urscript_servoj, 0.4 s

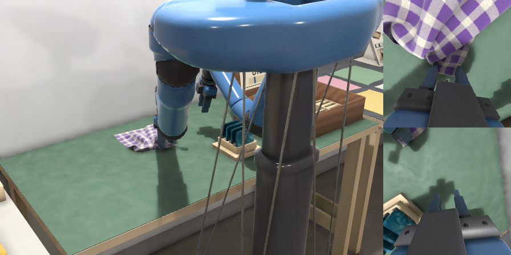R joints 4 18 108 1 -109 -75, 572 -243 926, 29 0 -96, 91 -31 28, 34. L joints -29 34 63 0 -97 42, 565 -50 819, 0 0 -100, 22 -97 0, 44. Torso joints 654. Base. Camera -880 863 1678, 74 -53 -42, -59 -81 -1
servoj([0.0622, 0.3158, 1.8766, 0.0165, -1.8956, -1.3125]) # right
rq_move(162) # right
servoj([-0.5002, 0.5944, 1.1048, 0.0022, -1.7009, 0.7269]) # left
rq_move(135) # left
set_torso([0.654])
set_base([0.000, 0.000, 0.0000])

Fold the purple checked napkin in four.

servoj([0.0622, 0.3166, 1.8749, 0.0166, -1.8952, -1.3126]) # right
servoj([-0.5010, 0.5925, 1.0866, 0.0002, -1.6781, 0.7276]) # left
rq_move(149) # left
set_base([0.000, 0.000, -0.0001])
